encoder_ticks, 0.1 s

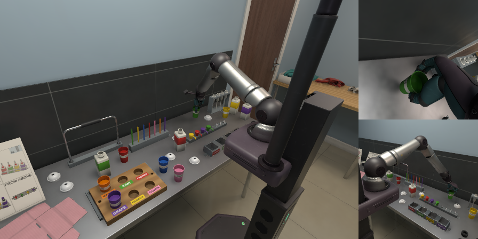R joints 7 70 -16 68 -25 13 59, 697 -231 94, 0 0 -100, 71 -70 0, 45, tips 15 15 124, 24 75 125, 6 75 125, -10 40 62, -21 40 56. Torso joints 816. Base. Camera -256 783 828, 64 -57 -52, -64 -77 5
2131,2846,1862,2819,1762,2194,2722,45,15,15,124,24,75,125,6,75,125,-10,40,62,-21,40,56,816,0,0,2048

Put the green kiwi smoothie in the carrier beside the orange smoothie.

2121,2770,1872,2869,1764,2223,2703,30,15,23,124,24,71,125,6,72,124,-10,40,60,-21,40,54,816,0,0,2048
